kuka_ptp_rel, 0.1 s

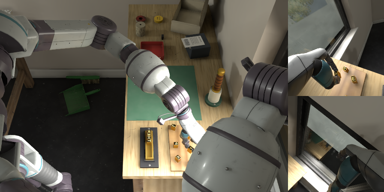R joints 97 48 -60 94 -114 92 -142, 756 -277 590, 0 0 -100, 100 0 0, 119, tips 21 -14 152, 30 130 154, 6 130 155. L joints 64 34 -78 97 51 -50 19, 660 -14 83, -1 -1 -100, -69 72 0, 4, tips 22 -41 152, 25 -75 154, 9 -56 78. Torso joints 567. Base. Camera 344 -610 1244, 12 61 -78, 98 -18 1

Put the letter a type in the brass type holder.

R: PTP_REL {A1 0.03, A2 0.01, A3 0.01, A4 0.10, A5 0.00, A6 0.06, A7 0.07}
L: PTP_REL {A1 -0.83, A2 0.76, A3 0.68, A4 2.02, A5 -2.59, A6 -1.03, A7 3.50}
L: GRIP(0.0)
